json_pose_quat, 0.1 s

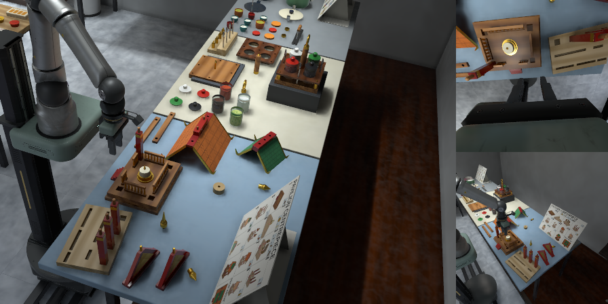R 369 -152 1097, 0 0 -100, 3 -100 0, 34. Base. Camera 990 -1184 2149, -17 73 -66, 95 31 10
{"arm": {"position": [0.369, -0.152, 1.097], "rotation": [0.000, 1.000, 0.016, -0.002], "gripper": 0.034}, "base": [0.000, 0.000, 0.000]}

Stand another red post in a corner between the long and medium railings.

{"arm": {"position": [0.371, -0.156, 1.097], "rotation": [0.000, 1.000, 0.018, -0.002]}}
